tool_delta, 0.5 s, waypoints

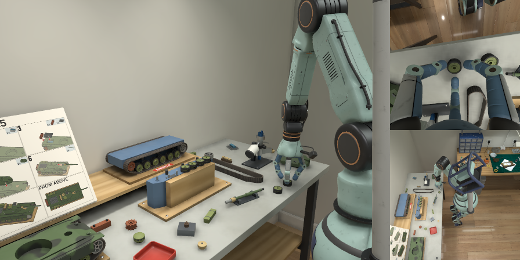R 343 499 1064, 0 100 -1, -99 0 -16, 39, tips 0 -27 146, 24 14 146, -24 14 146. Base. Camera 530, 0 28 96, 100 0 0

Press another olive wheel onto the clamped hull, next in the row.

R499500511500500501491t500503501i497499500m504497500 B500500500
